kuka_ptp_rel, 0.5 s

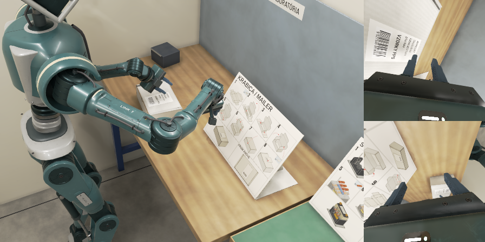R joints 67 52 -76 90 93 -67 -53, 511 -208 185, 9 41 -91, -99 8 -6, 96. L joints 18 13 -42 108 -11 -84 -39, 495 95 130, 68 8 -73, 72 10 68, 37. Torso joints 479. Base. Camera -72 -1196 1136, 34 68 -65, 90 -44 1

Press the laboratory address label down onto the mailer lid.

R: PTP_REL {A1 -0.01, A2 -0.09, A3 -0.01, A4 -0.17, A5 0.03, A6 -0.02, A7 -0.08}
L: PTP_REL {A1 -7.71, A2 1.86, A3 -6.51, A4 24.59, A5 -7.95, A6 -18.63, A7 0.07}
L: GRIP(39.6)
